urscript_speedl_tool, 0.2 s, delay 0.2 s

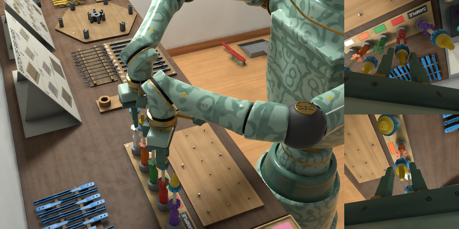R -79 735 808, 0 100 0, -95 0 -31, 31. L -21 736 670, -1 100 0, -22 -1 -98, 31. Base. Camera 1706, 0 66 75, 100 0 0

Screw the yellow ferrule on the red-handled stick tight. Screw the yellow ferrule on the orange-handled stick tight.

speedl(in_tool([0.001, 0.003, 0.003, 0.01, 0.00, 1.82]), a=5) # right
rq_move(221) # right
speedl(in_tool([0.002, -0.004, -0.002, 0.01, -0.01, 1.81]), a=5) # left
rq_move(220) # left
set_base([0.000, 0.000, 0.00])
